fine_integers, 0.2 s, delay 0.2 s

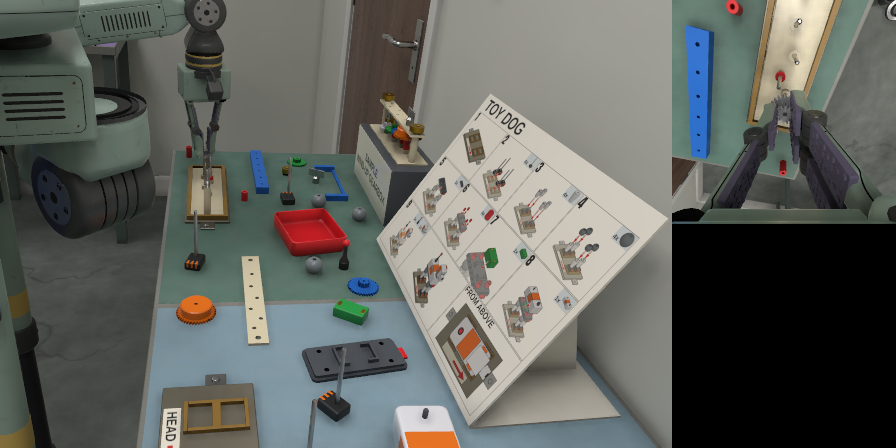R 448 323 81, 1 3 -100, -100 1 -1, 11. Base. Camera 171 -737 497, 42 78 -46, 90 -43 10
44843,32305,8077,-21912,22068,207,1114,0,0,0

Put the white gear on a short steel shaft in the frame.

44837,32300,5440,-21913,22074,216,11,-19,6,1
